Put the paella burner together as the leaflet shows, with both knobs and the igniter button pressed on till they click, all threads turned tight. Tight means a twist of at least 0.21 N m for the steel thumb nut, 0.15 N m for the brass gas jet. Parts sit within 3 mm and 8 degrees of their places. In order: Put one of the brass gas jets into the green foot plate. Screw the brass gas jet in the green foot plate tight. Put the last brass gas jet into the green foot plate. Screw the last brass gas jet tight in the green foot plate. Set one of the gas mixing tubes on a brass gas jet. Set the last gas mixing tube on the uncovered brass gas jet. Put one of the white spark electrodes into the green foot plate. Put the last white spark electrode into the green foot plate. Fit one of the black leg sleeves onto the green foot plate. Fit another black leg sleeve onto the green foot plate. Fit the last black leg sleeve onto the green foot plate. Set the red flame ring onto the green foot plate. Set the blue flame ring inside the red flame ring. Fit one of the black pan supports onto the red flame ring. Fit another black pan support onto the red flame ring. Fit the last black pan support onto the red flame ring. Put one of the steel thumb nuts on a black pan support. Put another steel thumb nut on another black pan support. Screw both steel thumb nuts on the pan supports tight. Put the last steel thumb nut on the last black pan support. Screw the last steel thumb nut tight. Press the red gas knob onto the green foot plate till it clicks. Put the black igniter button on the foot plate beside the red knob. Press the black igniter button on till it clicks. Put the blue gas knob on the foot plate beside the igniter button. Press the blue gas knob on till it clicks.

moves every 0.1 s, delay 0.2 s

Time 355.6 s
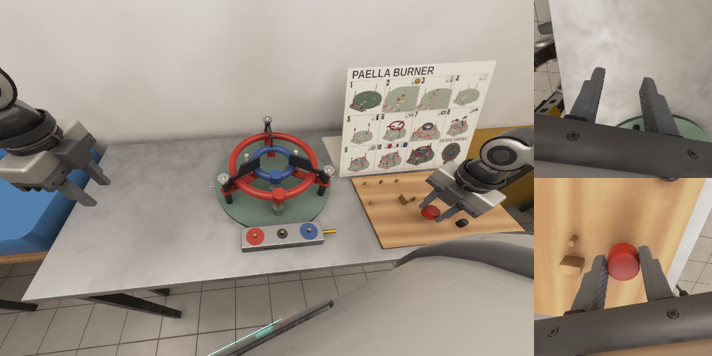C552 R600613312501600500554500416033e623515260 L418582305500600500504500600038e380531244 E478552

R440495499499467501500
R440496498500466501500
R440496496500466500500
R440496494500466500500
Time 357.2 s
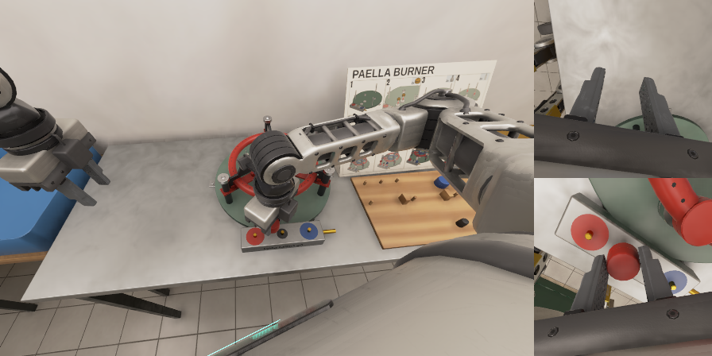C552 R496609299500600501548499588033e564555323 L418582305500600500504500600038e380531244 E478552

R497502499
hold
hold
hold
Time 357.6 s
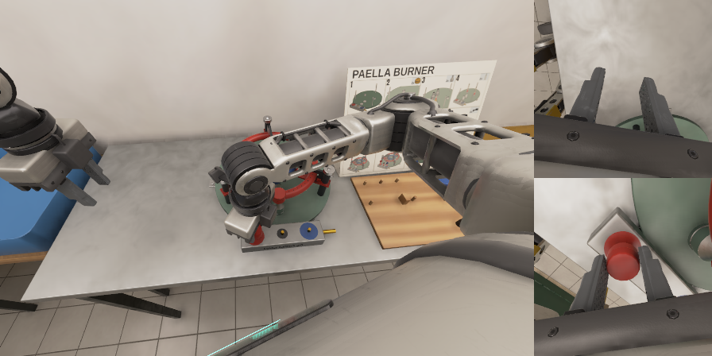C552 R493610298500600501543500590033e560556324 L418582305500600500504500600038e380531244 E478552

hold
R501500499
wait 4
R500502500
R499503500
R499504501
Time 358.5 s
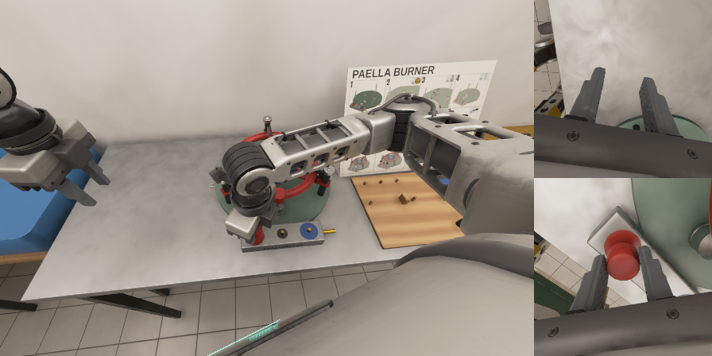C552 R493610298500600501543500590033e560556323 L418582305500600500504500600038e380531244 E478552

R500504501
R500504500
R500505500
R500505500
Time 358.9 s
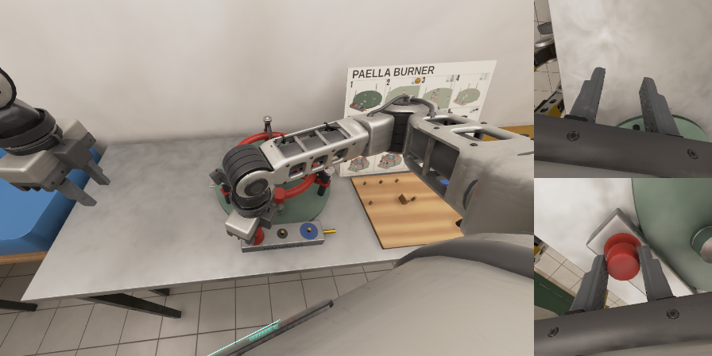C552 R493612298500600501543500590033e560557323 L418582305500600500504500600038e380531244 E478552

R500504500
hold
hold
hold
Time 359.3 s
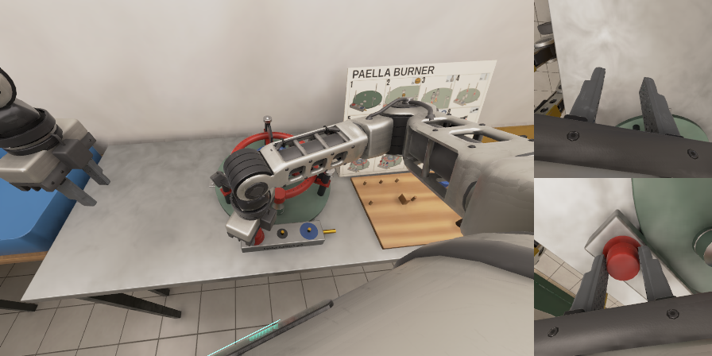C552 R493614298500600501543500590033e561557323 L418582305500600500504500600038e380531244 E478552

R500502500
R500504500
R500505500
R500506500
R500507500
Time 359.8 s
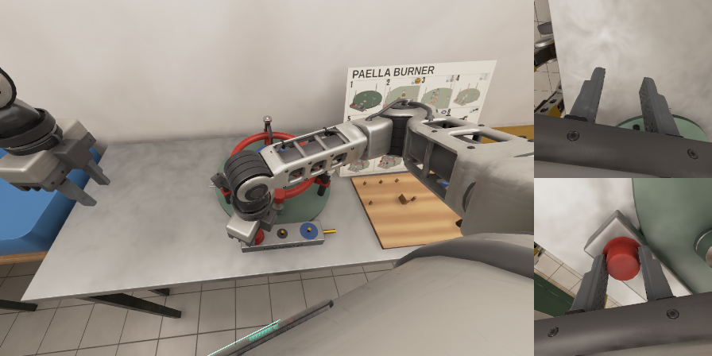C552 R493614298500600501543500590033e560558323 L418582305500600500504500600038e380531245 E478552

R500509500
hold
hold
hold
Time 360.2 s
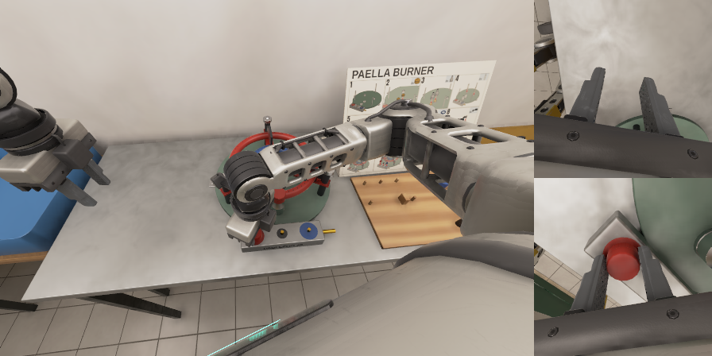C552 R492615298499600501543499590033e560558323 L418582305500600500504500600038e379531245 E478552

R501505500
R501502500
R501500500
R500498500
hold
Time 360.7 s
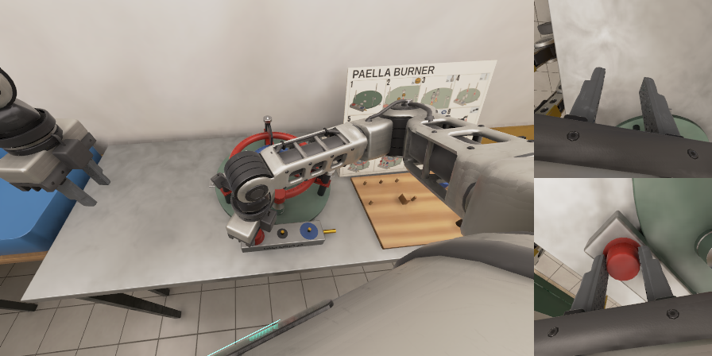C552 R493614298500600501543500590033e561558323 L418582305500600500504500600038e380531244 E478552

hold
R500500500
hold
hold
hold
R500500500500500500511
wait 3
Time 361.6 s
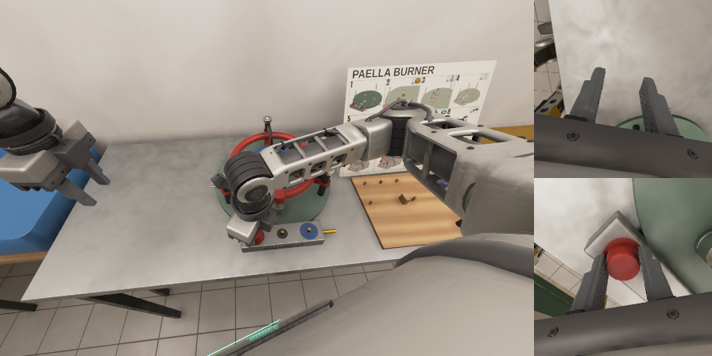C552 R493615298499600501543500590044e561558323 L418582305500600500504500600038e380531244 E478552

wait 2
R501490500
R502479501500500500492
R510474504
R521475507
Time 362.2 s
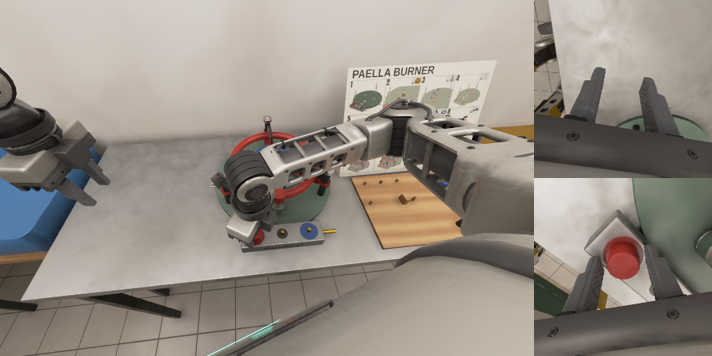C552 R493611298499600501543500590042e561556323 L418582305500600500504500600038e380531244 E478552

R535481512
R546489516
R554497517
R559503516
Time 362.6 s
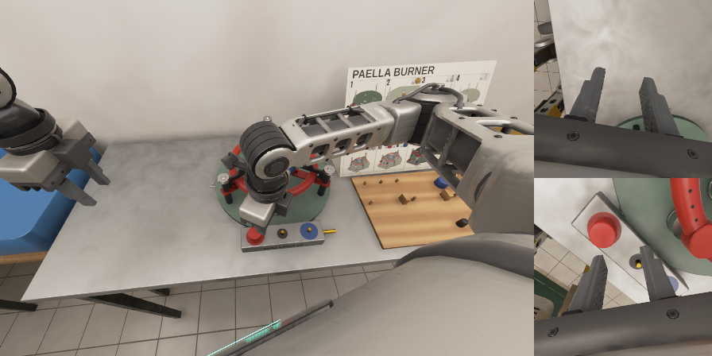C552 R507602303499600501543500590036e578549321 L418582305500600500504500600038e380531244 E478552

R561505514
R562506513
R562506512
R563506510
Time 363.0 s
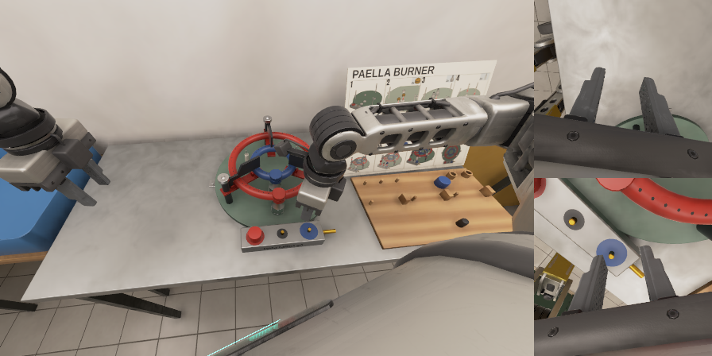C552 R534603309499600501543500590036e606540303 L418582305500600500504500600038e380531244 E478552

R564505508
R564505506
R563506503e516475449
R563506501
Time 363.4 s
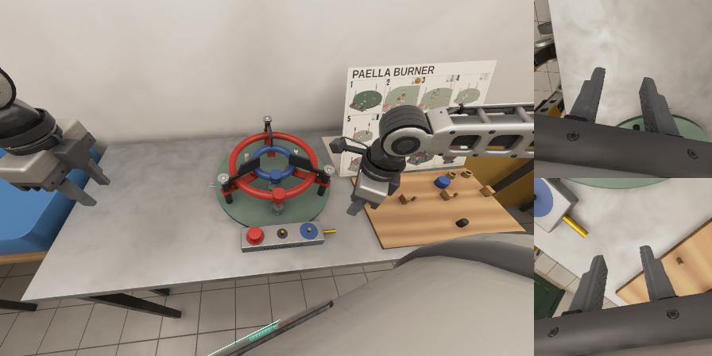C552 R562606313499600500543500590036e621527279 L418582305500600500504500600038e380531244 E478552

R563505500
R564505497499500499500
R563506495e500486471
R563506494e499491475
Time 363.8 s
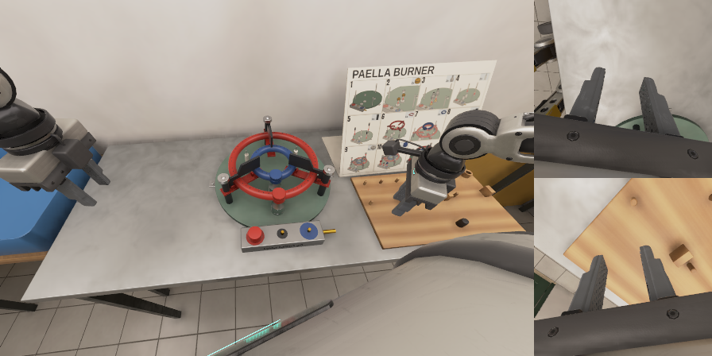C552 R586608313499600500543500590036e624517260 L418582305500600500504500600038e380531244 E478552

R561506492e499495479
R557507491
R544508492
R529508495
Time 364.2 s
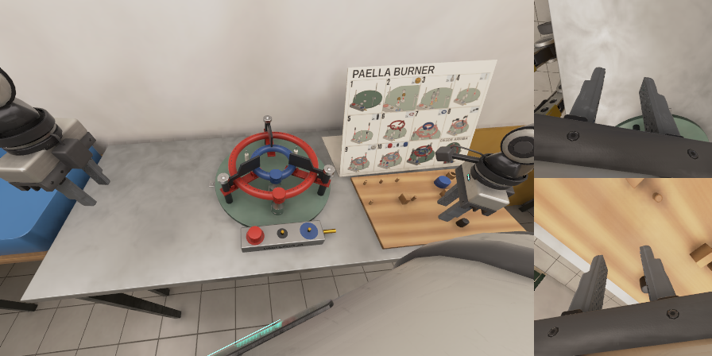C552 R616611309499600500543501590036e623514251 L418581305500600500504500600038e380531244 E478552

R514505497
R504502499
hold
hold
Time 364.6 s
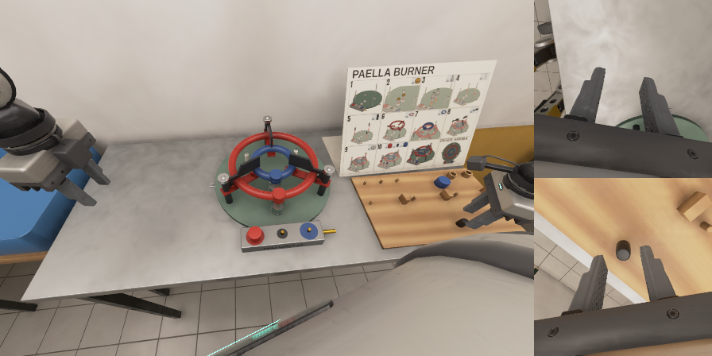C552 R625613307500600500543500590036e623515250 L418582305500600500504500600038e380531244 E478552

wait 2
R499500501
hold
R499500500
hold
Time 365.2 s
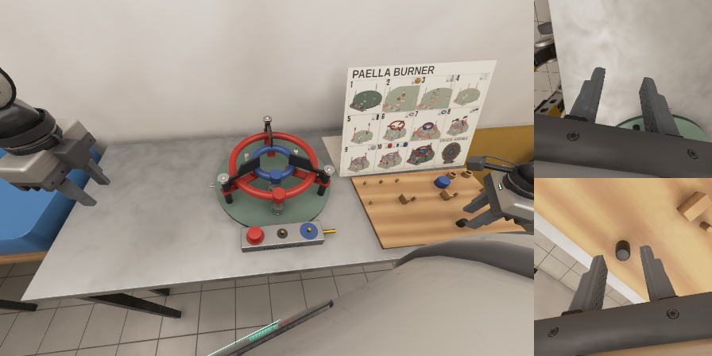C552 R624613308500600500543500590036e623515251 L418582305500600500504500600038e380531244 E478552

hold
R501510500
R501518499
R501516500
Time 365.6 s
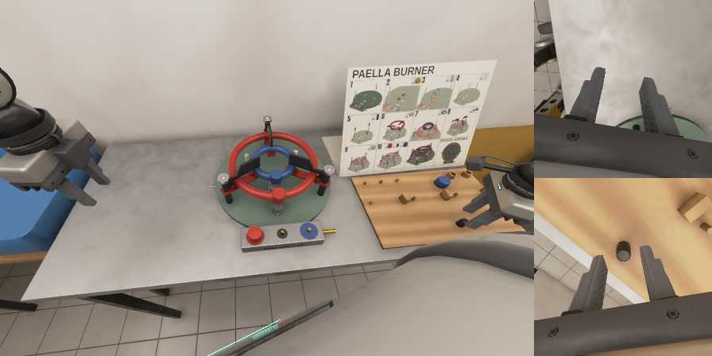C552 R624615308500600500543500590036e624515251 L418582305500600500504500600038e380531245 E478552

R501510500
hold
hold
R500500500
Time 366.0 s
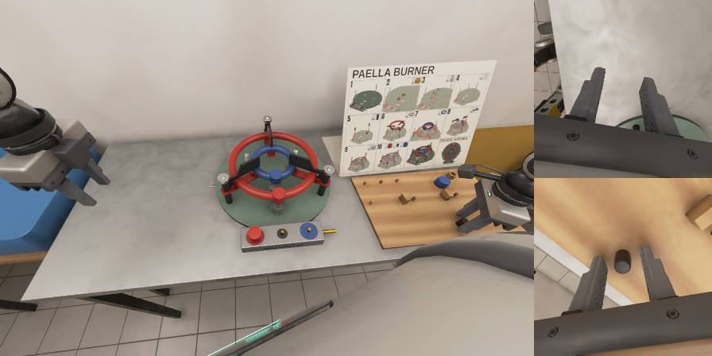C552 R624620308500600500543500590036e624517254 L418582305500600500504500600038e380531244 E478552

R500500500500500500464
hold
hold
hold
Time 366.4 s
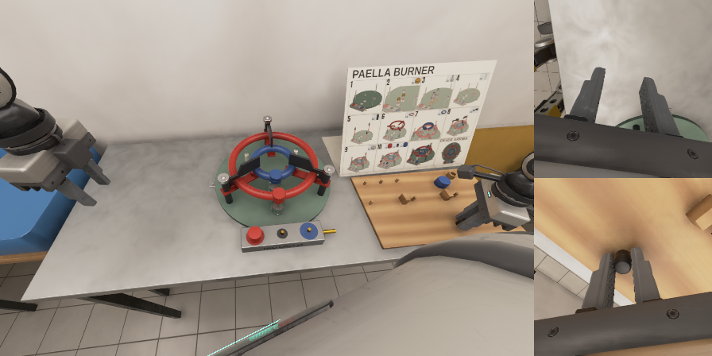C552 R624620308500600500543500590017e624517254 L418582305500600500504500600038e380531244 E478552

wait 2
R498492500
R495485501500499500500
R488484503500497500500
R478486505500496500500
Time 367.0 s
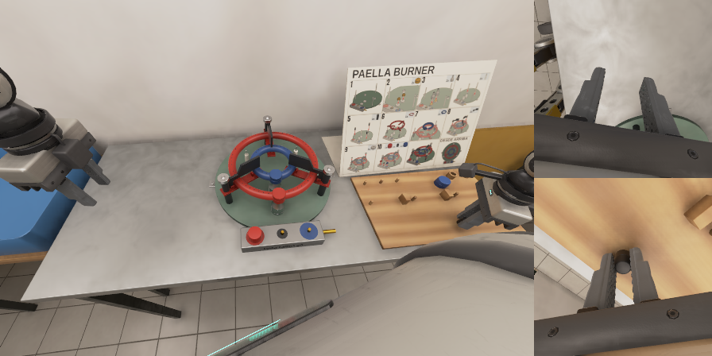C552 R623617308500600500542500591016e624515253 L418582305500600500504500600038e380531244 E478552

R463489508500494500500
R449493510500491500500e501505511
R442495510500490500500
R440496508500490500500
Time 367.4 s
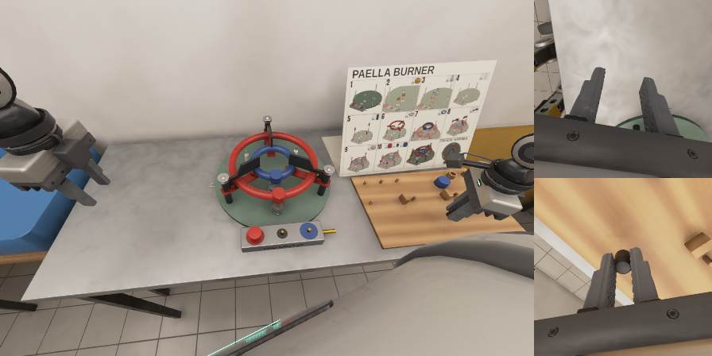C552 R608612311500600500533500594016e624515255 L418581305500600500504500600038e380531244 E478552

R439497505500490501500
R439497503500490501500
R439497500500489500500
R439497498500489500500
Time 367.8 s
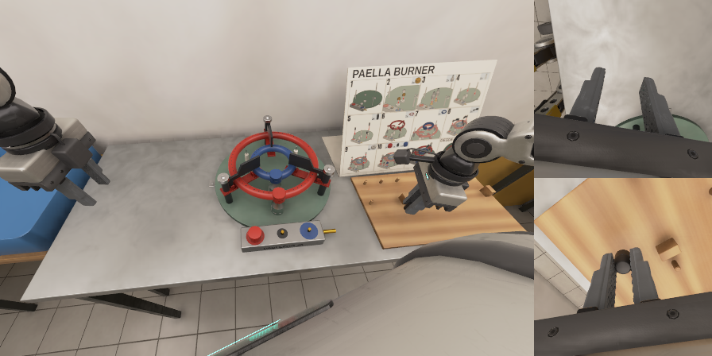C552 R578610314500600500516500599016e623520267 L418581305500600500504500600038e380531244 E478552

R439497495499490500500
R439497493499490501500
R440497491500489501500
R441497489500489500500e467528551
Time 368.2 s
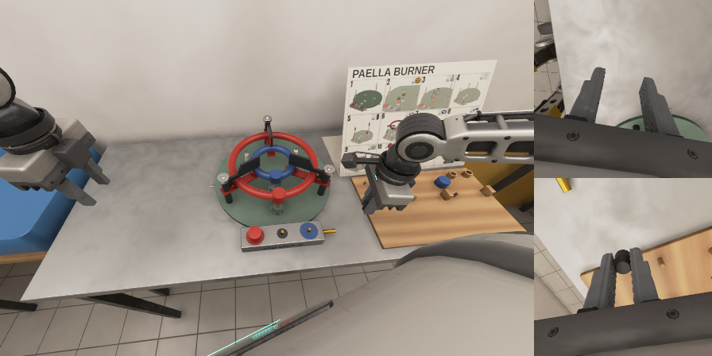C552 R554609312500600499502501600016e618532286 L418581305500600500504500600038e380531244 E478552

R441497486500490500500e457526552
R441498484500490500500
R443500482500490501500
R447502482500490501500
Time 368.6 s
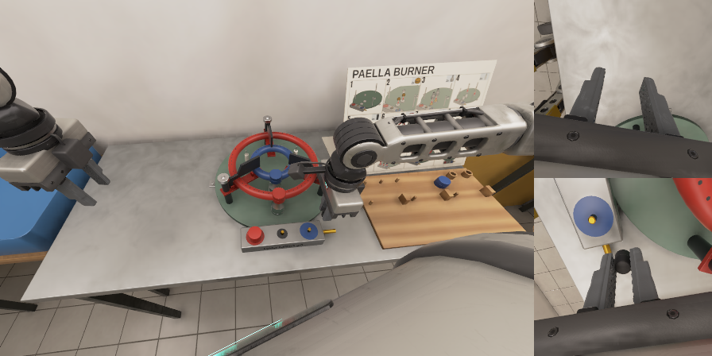C552 R528607306501600500486500599016e599544309 L418581305500600500504500600038e380531244 E478552

R459505484500492500500
R473507489500495500500
R487505494
hold
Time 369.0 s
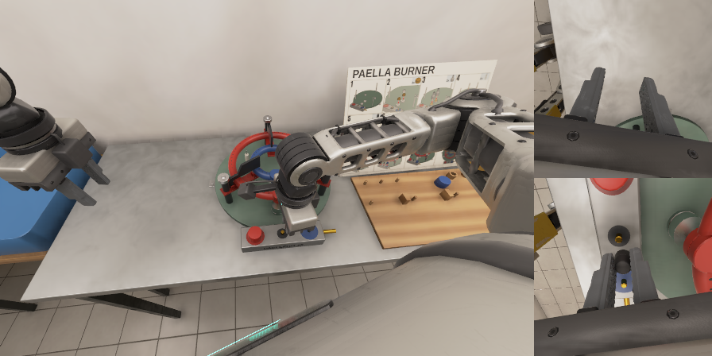C552 R510609299501600500475500597016e579553319 L418581305500600500504500600038e380531244 E478552

hold
hold
hold
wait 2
R501500500
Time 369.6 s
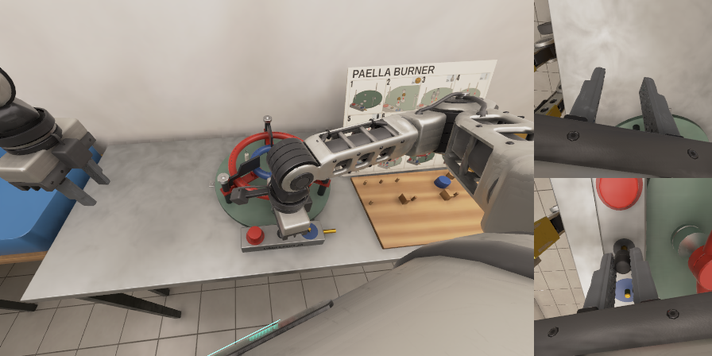C552 R509610299500600500475500597016e578553319 L418581305500600500504500600038e380531244 E478552

hold
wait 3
R500502501500500501500
R500503501499500501500
R499503500499500501500
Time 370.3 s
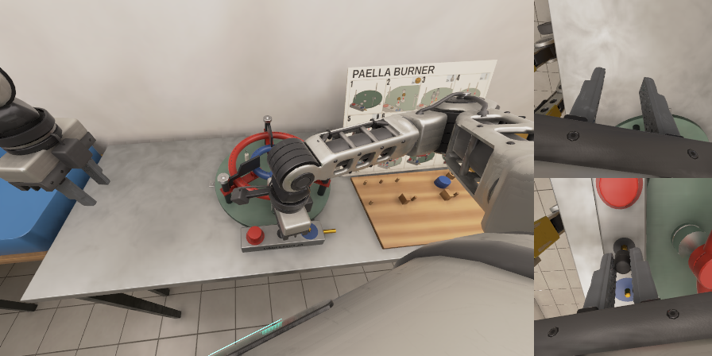C552 R509610299499600500475500597016e579553319 L418581305500600500504500600038e380531244 E478552

R499503500
R500505500
R500505500
R500505500
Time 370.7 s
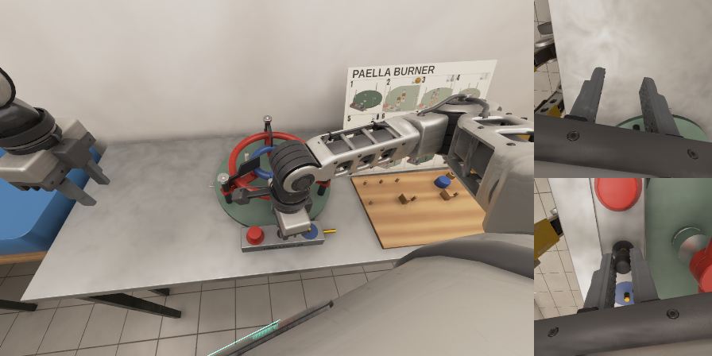C552 R509612299499600499475500597016e579554319 L418581305500600500504500600038e380531244 E478552

R500504500
R500502500
hold
hold
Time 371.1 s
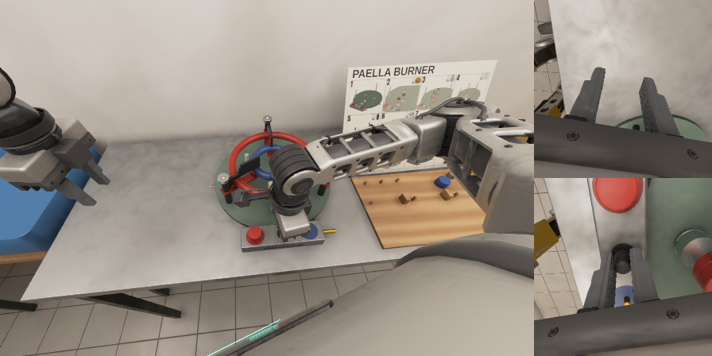C552 R509613299499600499475500597016e579555318 L418581305500600500504500600038e380531244 E478552

R500502500
R500503500
R500504500
R500505500
R500507500
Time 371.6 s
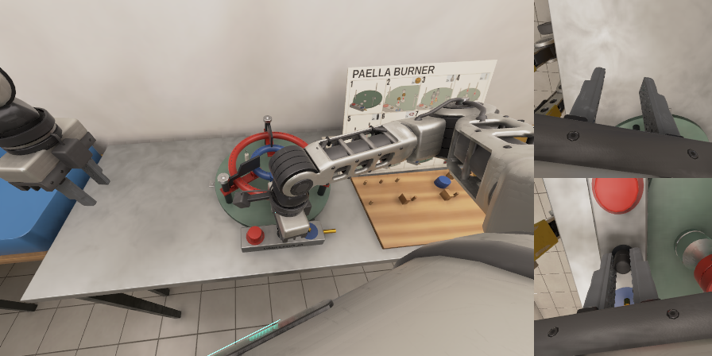C552 R509614299499600499475500597016e579555318 L418581305500600500504500600038e380531245 E478552

R500508500
R501509500
hold
R501508500
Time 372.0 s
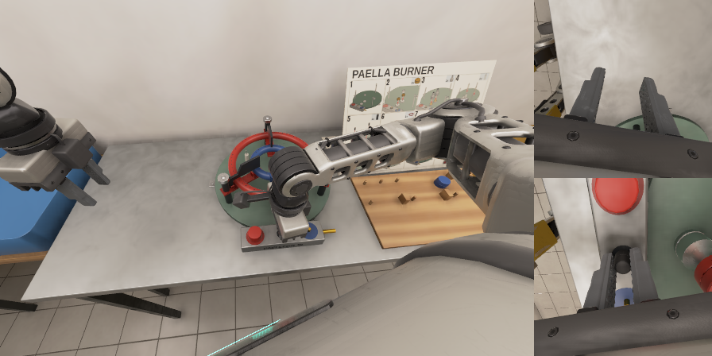C552 R509614299499600500474500597016e579555319 L418581305500600500504500600038e380531245 E478552

hold
hold
R501504500
R501501499500500500511
R501500499
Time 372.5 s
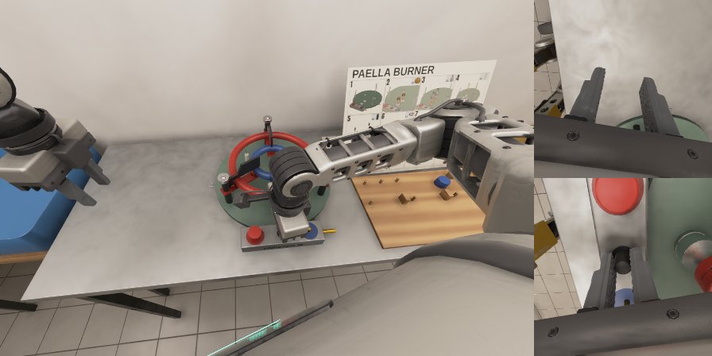C552 R509614299498600500474500597016e579555318 L418581305500600500504500600038e380531245 E478552

hold
hold
R500499501
R500494501
R500489501
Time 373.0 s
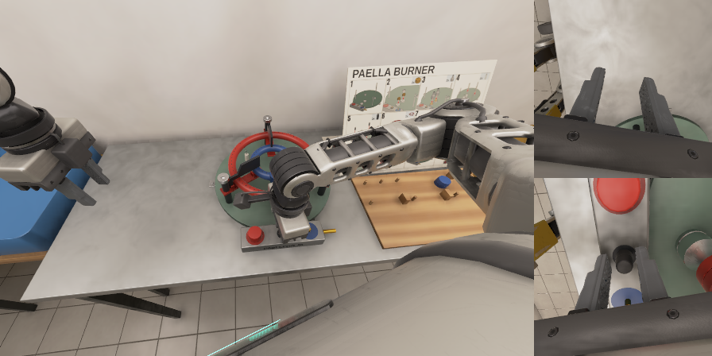C552 R509614299498600500474500597027e579555318 L418581305500600500504500600038e380531244 E478552

R500488500
R500490500
R500494500
hold
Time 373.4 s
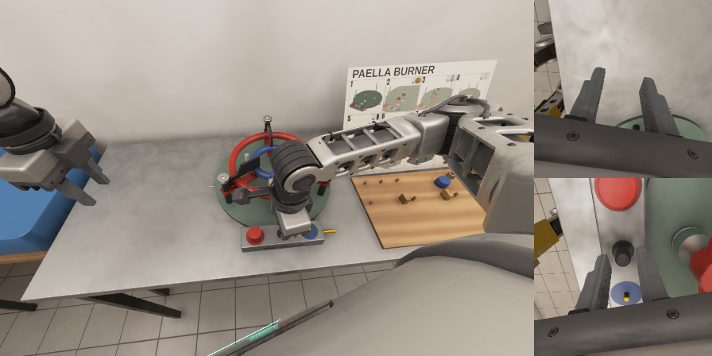C552 R509610299498600500474500597027e579553319 L418581305500600500504500600038e380531244 E478552

hold
R500500500500500500473
hold
hold
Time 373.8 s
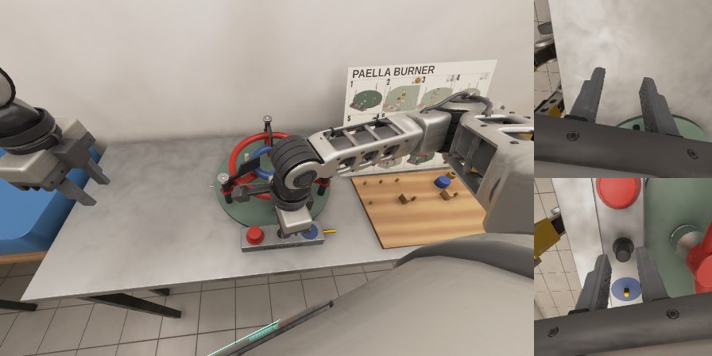C552 R509609299498600500474500597019e579553319 L418581305500600500504500600038e380531244 E478552

hold
hold
R500503500
R500507500
R500508500
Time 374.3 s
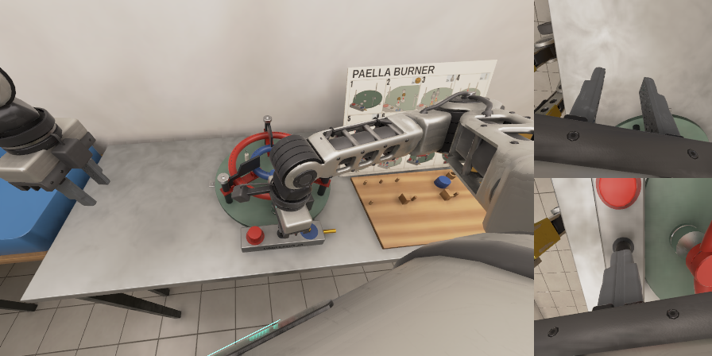C552 R509609299498600500474500597000e579553319 L418581305500600500504500600038e380531244 E478552

R500508500e499500500
R500512500
R500514500
R500516500
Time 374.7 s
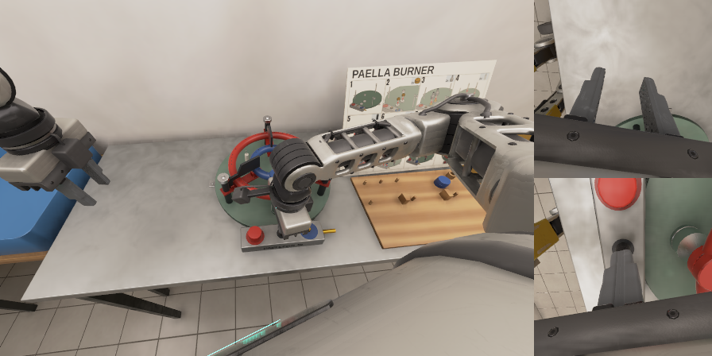C552 R509610300498600500474499597000e579553319 L418581305500600500504500600038e380531245 E478552

R500518500
hold
hold
R500512500
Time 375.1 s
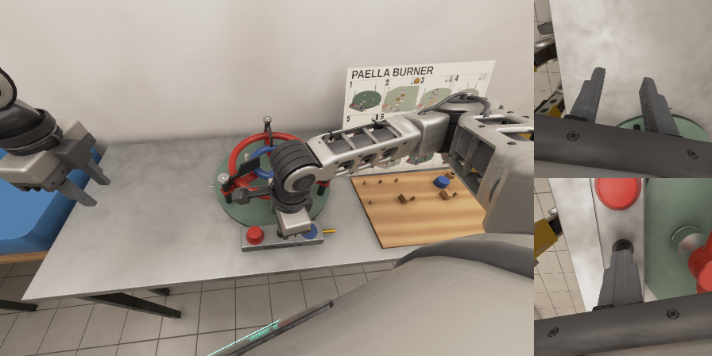C551 R509611300498600501474499597000e579553320 L418582305500600500504500600038e379531245 E478552

R500505500
R500500500
R500496500499500500528
R500495500
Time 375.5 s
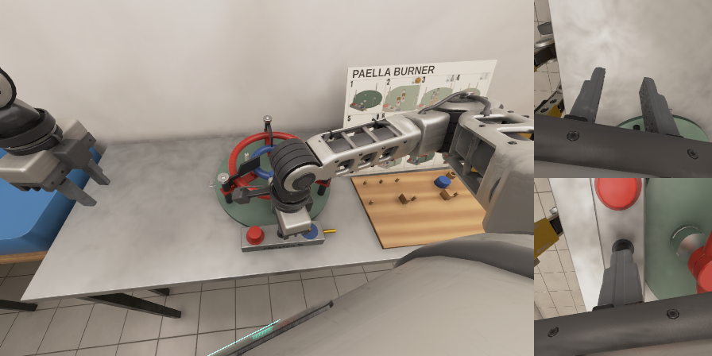C552 R509610299499600499474500597000e579553319 L418581305500600500504500600038e380531244 E478552

hold
hold
R500501500
R500505499
R500510499
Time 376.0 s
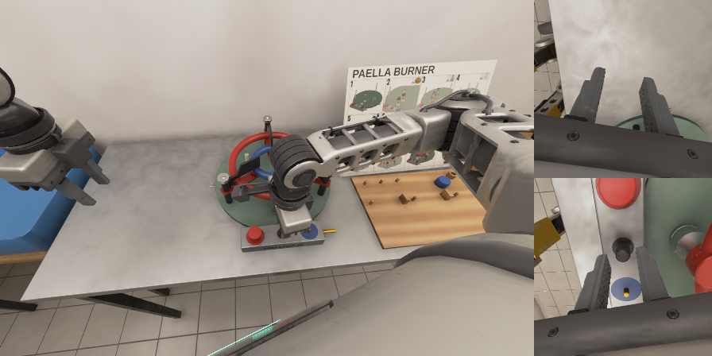C552 R509609299499600499474501597028e579552319 L418581305500600500504500600038e380531244 E478552

R500512500
R500511501
R500507500
hold
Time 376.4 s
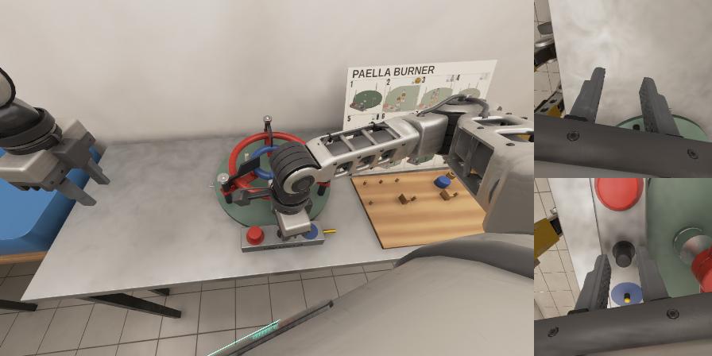C552 R509613299499600499474501597028e579554318 L418581305500600500504500600038e380531244 E478552

hold
R499500500500500500472
hold
hold
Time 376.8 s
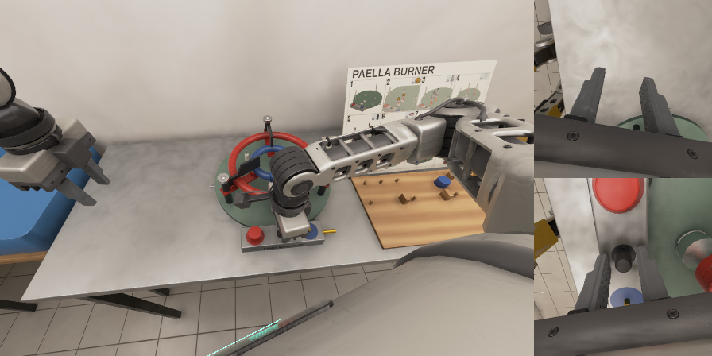C552 R509614299499600499474501597023e579555318 L418581305500600500504500600038e380531244 E478552

hold
hold
hold
R500499500
R500497500
hold
hold
R500500500
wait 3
R500500500500500500512
hold
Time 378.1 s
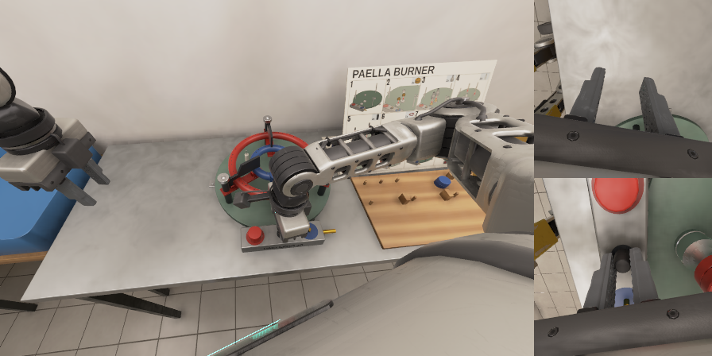C552 R509614299499600499474501597016e579555318 L418581305500600500504500600038e380531244 E478552

hold
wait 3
R500490500
R501480500500500500523
R508477503500499500500
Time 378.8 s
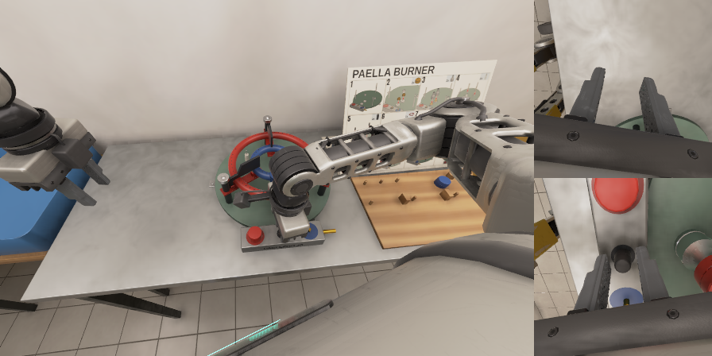C552 R509613299499600499474501597028e579554319 L418581305500600500504500600038e380531244 E478552

R518480506500497500500
R534488512500494500500
R548496517500492500500
R555501518500491500500
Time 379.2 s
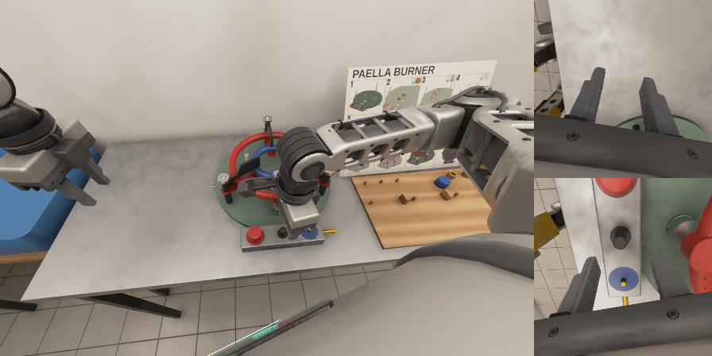C552 R517604302499600499469500595051e589547316 L418582305500600500504500600038e380531244 E478552

R556503518500491500500
R556504520500491499500
R557504520501490499500
R557504519501490500500
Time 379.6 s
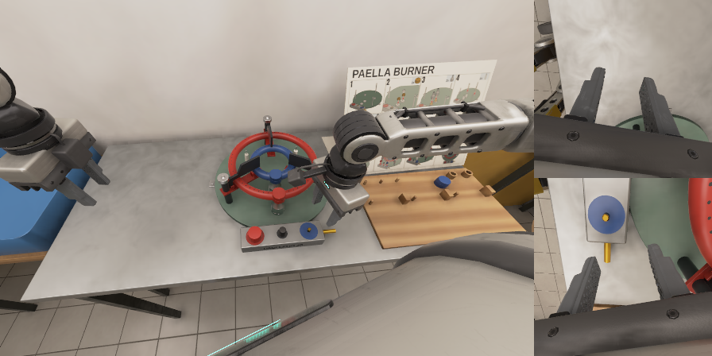C552 R539605309499600499459501591051e612537296 L418581305500600500504500600038e380531244 E478552

R557504519500490500500
R557504520500490499500
R557504520500490499500e510487471
R557504520500490500500e506491477
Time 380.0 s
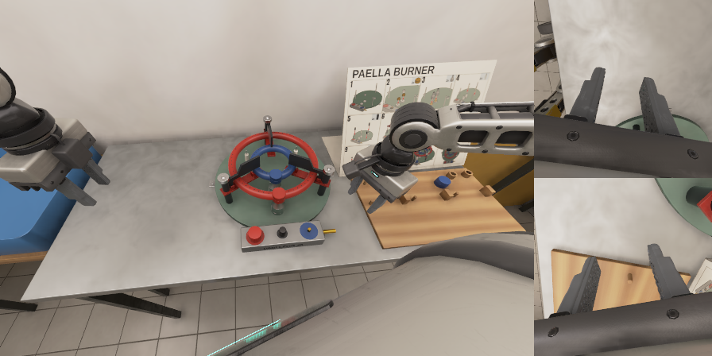C552 R567607319499600499444500583051e621527278 L418581305500600500504500600038e380531244 E478552

R556504520501490500500e505493481
R556504519501490499500
R556504520501490499500
R557504519500490500500
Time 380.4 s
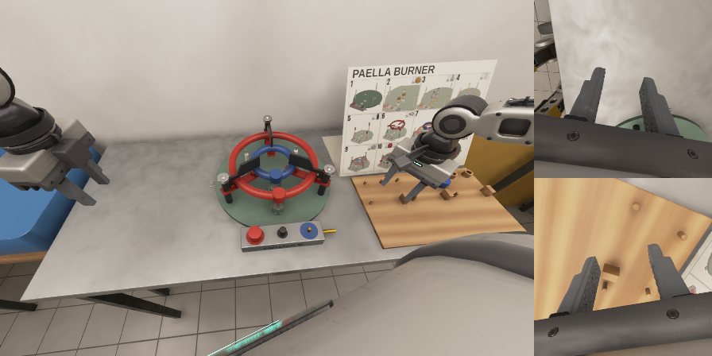C552 R589609327499600499434500575051e623524270 L418581305500600500504500600038e380531244 E478552

R556504519500490500500
R554505519500491499500
R551506518501491499500
R539507513501493499500
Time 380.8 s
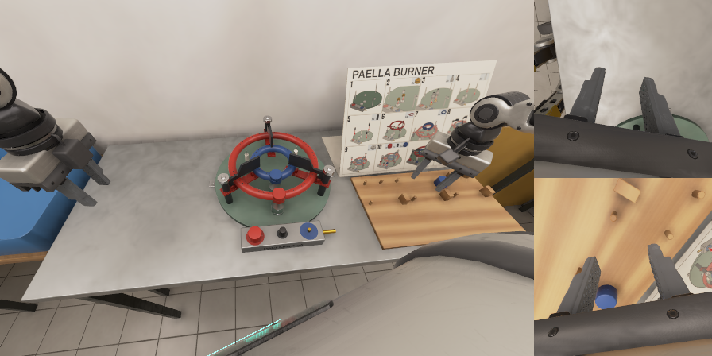C552 R614611335499600499424500565051e623524272 L418582305500600500504500600038e380531244 E478552

R525508509500495499500
R512505505
R504502501
hold
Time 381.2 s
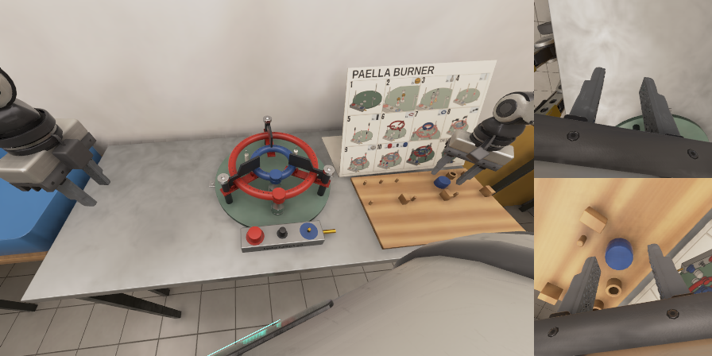C552 R629614340500600499418500558051e622527277 L418582305500600500504500600038e380531244 E478552

hold
R500509500
R500517499
R500515499
